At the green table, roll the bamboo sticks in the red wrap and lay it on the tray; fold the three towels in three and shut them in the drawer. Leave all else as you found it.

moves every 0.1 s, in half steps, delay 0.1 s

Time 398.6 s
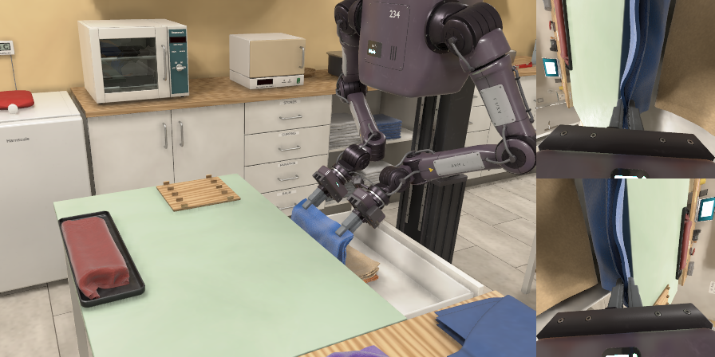C522 R533665594431564466443423471007e576592686 L553665554431564466557577529007e651593530

hold
hold
hold
hold
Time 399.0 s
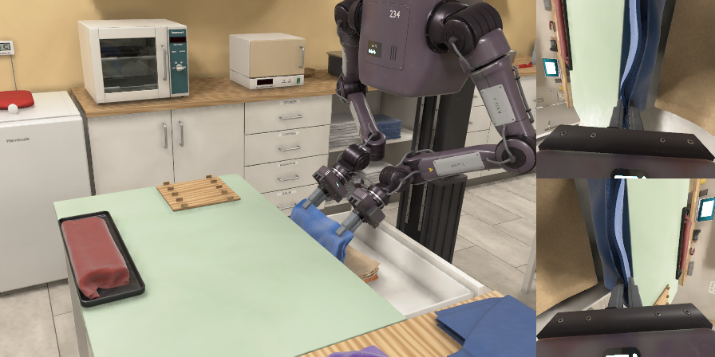C522 R533665594431564466443423471007e576592686 L553665554431564466557577529007e651593531

hold
hold
hold
hold
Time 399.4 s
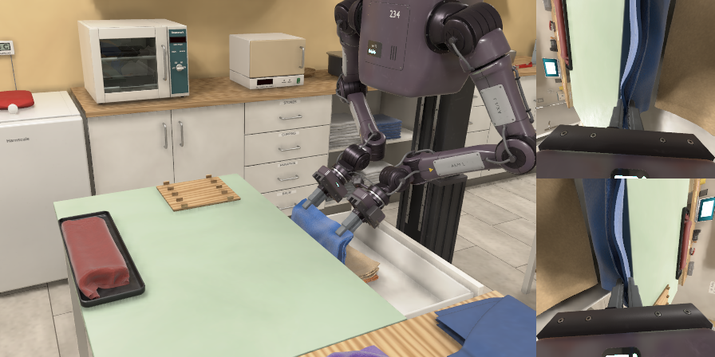C522 R533665594431564466443423471007e576592686 L552665554431564466557577529007e651593531

hold
hold
hold
hold
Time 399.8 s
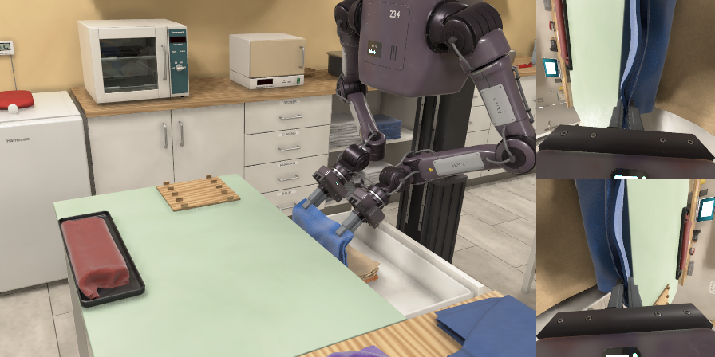C522 R533665594431564466443423471007e576592686 L552665554431564466557577529007e651593531

hold
hold
hold
hold
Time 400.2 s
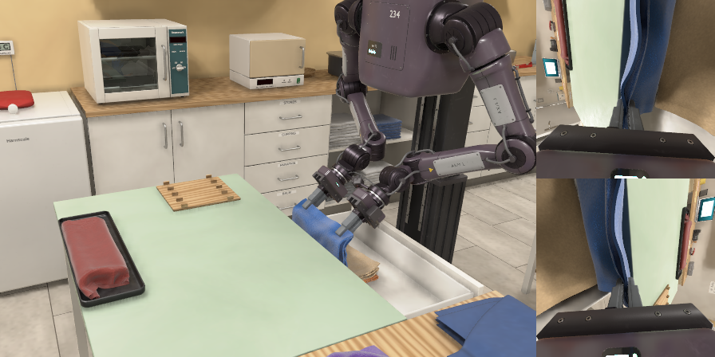C522 R533665594431564466443423471007e576592686 L553665554431564466557577529007e651593531

hold
hold
hold
hold
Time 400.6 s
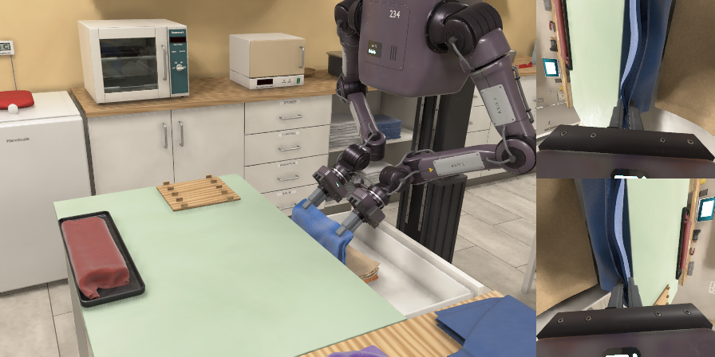C522 R533665594431564466443423471007e576592686 L553665554431564466557577529007e651593531

hold
hold
hold
hold
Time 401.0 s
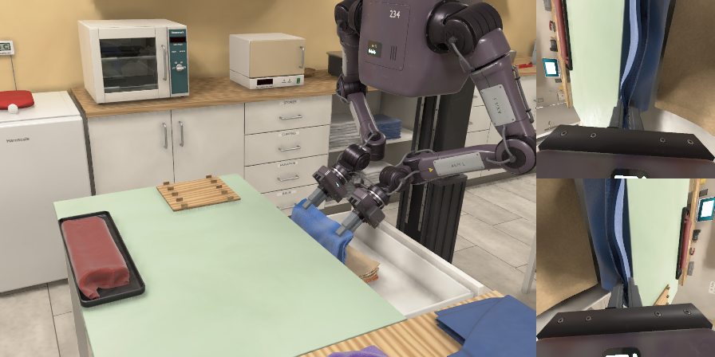C522 R533665594431564466443423471007e576592686 L552665554431564466557577529007e651593531

hold
hold
hold
hold
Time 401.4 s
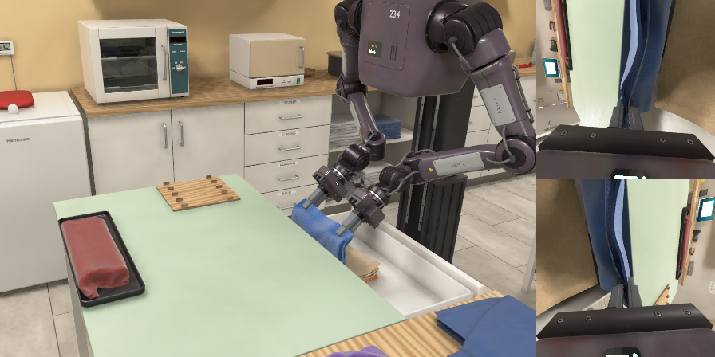C522 R533665594431564466443423471007e576592686 L552665554431564466557577529007e651593531

hold
hold
hold
hold
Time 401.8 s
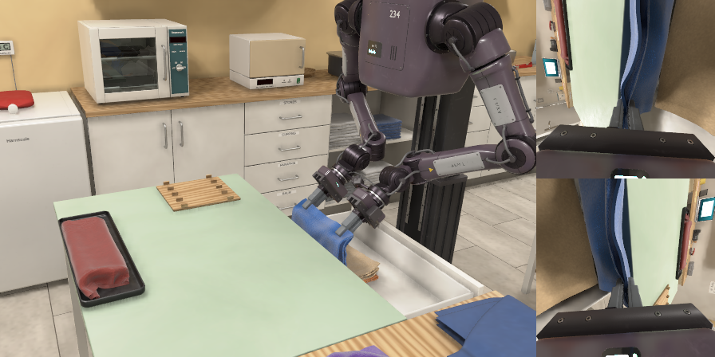C522 R533665594431564466443423471007e576592686 L553665554431564466557577529007e651593531

hold
hold
hold
hold
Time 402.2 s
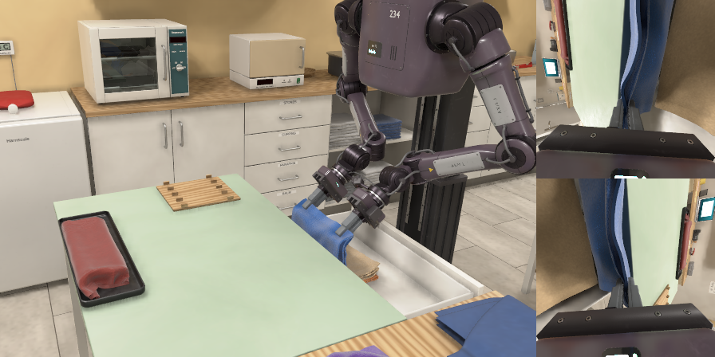C522 R533665594431564466443423471007e576592686 L553665554431564466557577529007e651593531

R506510503501500496500 L506508503503500497500
R511518505 L511518505
R513520507501500496500 L514522505501500496500
R513518507503500494500 L513520507503500494500
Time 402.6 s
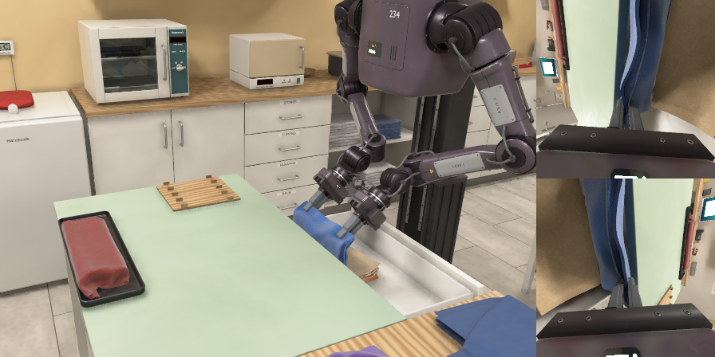C522 R534667595432566466441424471007e576592686 L554668554432565466558576529007e651593531

R519522509505500491500 L519520509504500490500
R524524512505500489500 L526524513505500489500
R529522513507500487500 L530524515507500487500
R529522516507500487500 L529522513507500487500
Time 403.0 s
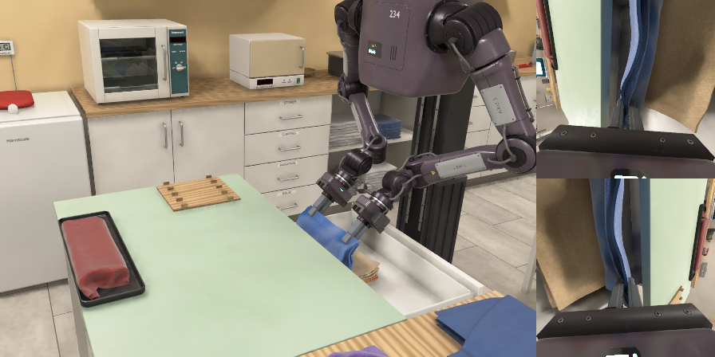C522 R538672597437571468436430468007e577592686 L558673557437571469563571532007e651593532

R530524515507500487500 L529522513507500487500
R530524515507500487500 L530524515507500487500
R527526512508500486500 L529526513507500484500
R526528513508500483500 L526528513508500483500
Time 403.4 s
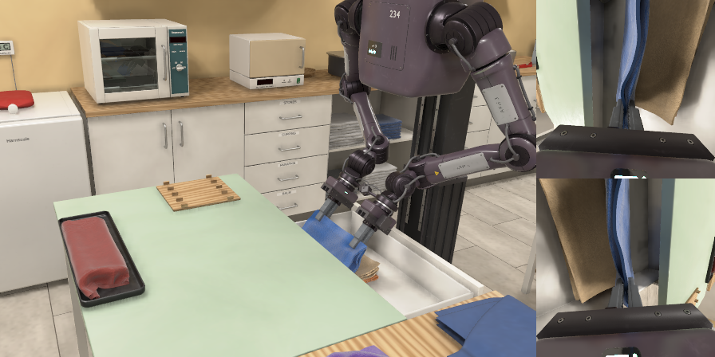C522 R545678600444578472430438465007e578591687 L565678560444578472570563535007e653592532

R526528513508500483500 L526528513508500483500
R526528513508500483500 L526528513508500483500
R526528513508500483500 L526528513511500483500
R524526512508500483500 L526526513509500484500
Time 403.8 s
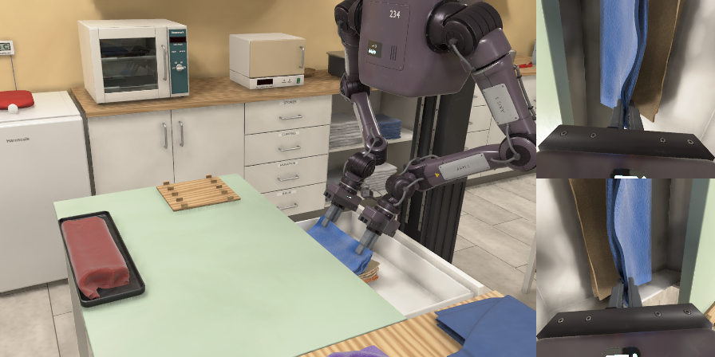C522 R550684603454586477423449462007e579591687 L570684563454586477577551538007e654592533

R516516507 L517516508505500489500
R506504503
R501500501501500499500
hold
hold
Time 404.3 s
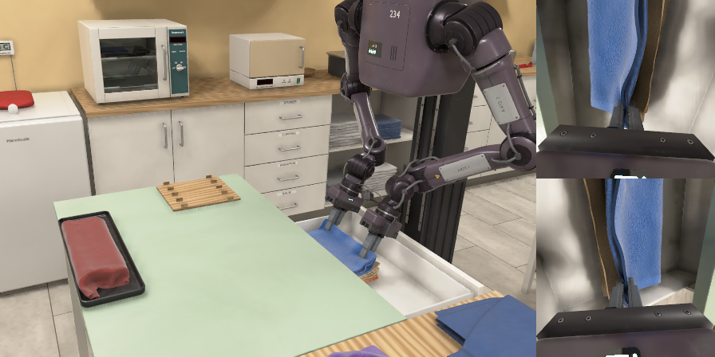C522 R553687605459589480420455460007e579591687 L573687564460589480580545540007e654592533

R503498500501500499533 L503500500501500499533
hold
R504500501500500497500 L504500501
R504500504501500496500 L503500503500500497500
